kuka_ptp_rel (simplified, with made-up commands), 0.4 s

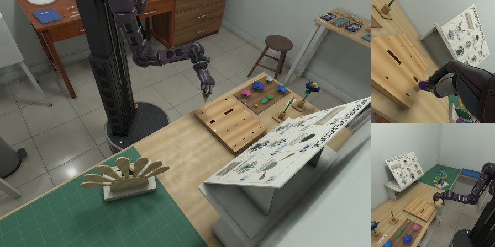R joints 8 -2 4 107 -44 -80 31, 464 -288 105, -1 -34 -94, 69 -68 23, 0, tips 12 34 104, 20 43 106, 5 44 105, -8 35 48, -18 34 43. Torso joints 792. Base. Camera 415 -1030 791, -2 63 -78, 99 13 8

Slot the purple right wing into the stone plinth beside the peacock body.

PTP_REL {A1 -9.39, A2 4.52, A3 11.01, A4 13.70, A5 11.30, A6 0.07, A7 -8.83}
